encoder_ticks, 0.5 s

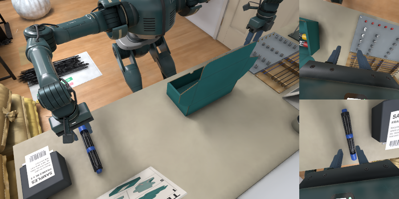R joints 123 70 -122 75 -79 92 1, 459 -519 114, 0 1 -100, 3 -100 -1, 40. L joints 110 64 -93 105 -78 102 -138, 425 320 161, 0 0 -100, -1 100 0, 50. Torso joints 193. Base. Camera 819 -449 666, -53 29 -80, 50 87 -1
3448,2841,660,2901,1154,3098,2057,40,3300,2779,993,3241,1165,3214,481,50,193,0,0,2048

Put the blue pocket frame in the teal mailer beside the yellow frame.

3408,2848,646,2897,1149,3042,2054,40,3301,2778,993,3240,1165,3214,481,50,192,0,0,2048
